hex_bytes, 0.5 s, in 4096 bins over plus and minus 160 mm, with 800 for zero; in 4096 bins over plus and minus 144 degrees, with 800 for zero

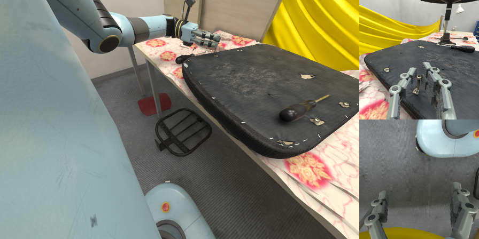R 251 359 -199, 0 100 0, -55 0 83, 104. L 148 173 537, 89 9 -44, -44 2 -90, 11. Camera 1042, 0 78 62, 100 0 0

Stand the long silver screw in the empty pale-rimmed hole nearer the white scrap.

80080080080080080000079F7D0815800800800E7D
